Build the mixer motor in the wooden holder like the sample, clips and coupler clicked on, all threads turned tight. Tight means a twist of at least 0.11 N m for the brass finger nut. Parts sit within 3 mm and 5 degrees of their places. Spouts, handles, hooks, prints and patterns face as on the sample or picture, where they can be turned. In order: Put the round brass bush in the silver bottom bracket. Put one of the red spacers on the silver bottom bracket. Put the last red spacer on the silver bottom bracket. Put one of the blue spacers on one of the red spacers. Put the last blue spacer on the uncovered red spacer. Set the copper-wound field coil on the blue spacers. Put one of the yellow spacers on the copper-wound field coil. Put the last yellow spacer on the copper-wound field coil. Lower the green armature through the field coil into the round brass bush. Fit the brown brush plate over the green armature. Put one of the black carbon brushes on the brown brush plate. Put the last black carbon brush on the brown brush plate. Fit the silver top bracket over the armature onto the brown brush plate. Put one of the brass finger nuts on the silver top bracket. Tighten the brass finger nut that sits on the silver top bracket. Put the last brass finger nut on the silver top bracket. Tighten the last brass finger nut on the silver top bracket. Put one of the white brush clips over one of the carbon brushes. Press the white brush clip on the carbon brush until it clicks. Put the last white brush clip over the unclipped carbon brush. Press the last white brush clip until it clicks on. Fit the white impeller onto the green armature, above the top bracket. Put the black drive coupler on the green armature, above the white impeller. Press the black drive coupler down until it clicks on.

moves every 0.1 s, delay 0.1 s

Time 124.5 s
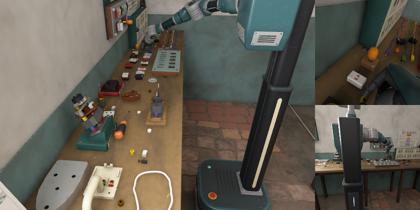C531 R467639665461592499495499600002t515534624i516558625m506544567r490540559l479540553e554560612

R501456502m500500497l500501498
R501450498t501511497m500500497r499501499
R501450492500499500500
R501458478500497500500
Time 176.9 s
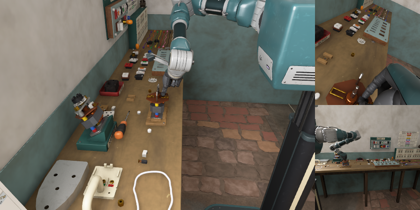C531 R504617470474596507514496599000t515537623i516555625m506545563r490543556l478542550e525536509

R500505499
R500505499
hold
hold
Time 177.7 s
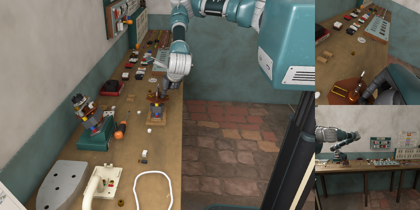C531 R504619470474596508515496599000t515537623i516555625m506545563r490543556l478542550e525537509

Rt500499500i500501500
Rt500499500i500501500
Rt500498500i500502500
Rt500498500i499502500
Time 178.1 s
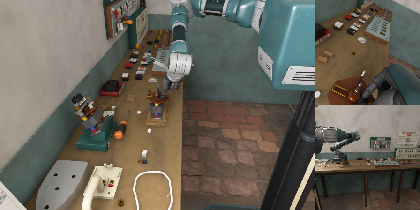C531 R504619470474596508514496599001t515535624i516557625m506545563r490543556l478542550e525537509

Ri499502499
hold
R501498499i500501500
R501491497500500499500
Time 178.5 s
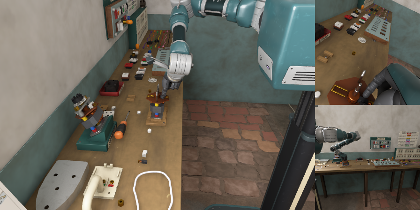C531 R504619470474596508514496599003t515533624i516559624m506545563r490543556l478542550e525537509

R502486492i500501501m500500502r500499502l500499501
R504489475499501496500t500499500i499502500r500497503l501497503e487495482
R507497457498501492500i500501500m500499507r500498506l500499504e475494465
R507503447498501490500m500499504l501498504e470492452
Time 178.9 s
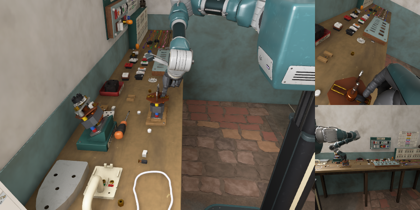C531 R505616465477597507515496599005t515533624i516560625m506545564r490541558l478541552e523535506

R508508446498501489500m500499507r500500503l501499505e473495449
R505510447498502489500m500500505r500500502e478504451
R500510447497502489500m500500505r500500502l500501503e483515458
R490510448497501489500t500500501r500500502l500500502e487518459
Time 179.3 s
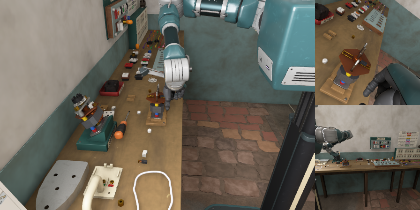C531 R508618442493600505516497599005t515533624i516561625m506543572r490540563l479539557e511534484

R481510450497501490500r500500502
R473509452497501491500i499500500r500500502
R467508455497501491500
R465509457497501491500e500530461
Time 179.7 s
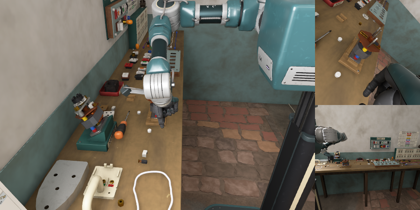C531 R500623421509600501518498598005t515533625i516561625m506543574r490540565l479539559e506541466

R465510459497502492500e504539460
R470514463497502493500e508539457
R477517469498501494500e511529457
R489518482e509518470
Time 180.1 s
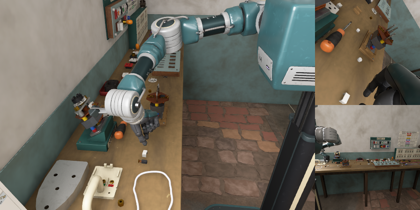C531 R486627403522597496520500598005t515533625i515561625m506543574r490540566l479539559e507556447

R498515494e506514488
R501509501
hold
hold
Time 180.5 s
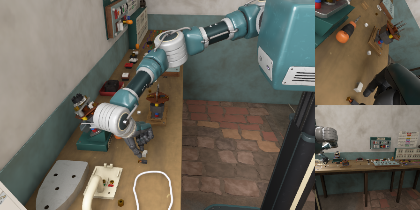C531 R483633398525597495520500598005t515533625i515561625m506543574r490540566l479539559e510562439

hold
R501500500500500500500
hold
R502501500
R502505499
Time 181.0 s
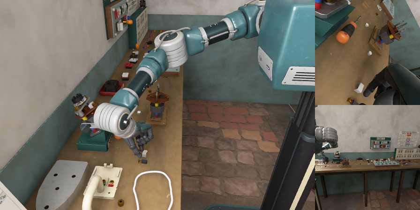C531 R483634398525597495520500598005t515533625i515561625m506543574r490540566l479539559e510562439

R503507499
R503507499500499500500
R503505500
R502503500
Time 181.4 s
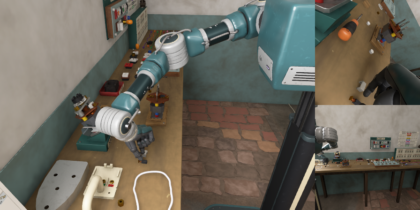C531 R484637398525597495520500598005t515533625i515561625m506543574r490540566l479539559e511563438

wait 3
R501499500
hold
R501499501
hold
hold
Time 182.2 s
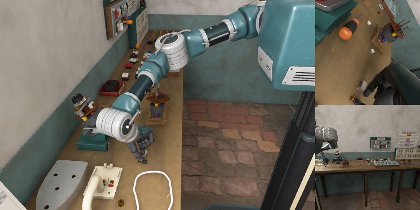C531 R484637398525597495519500598005t515533625i515561625m506543574r490540566l479539559e511564439

hold
R501501500
R502503500
R502504500e502507498
R503505500e503508499
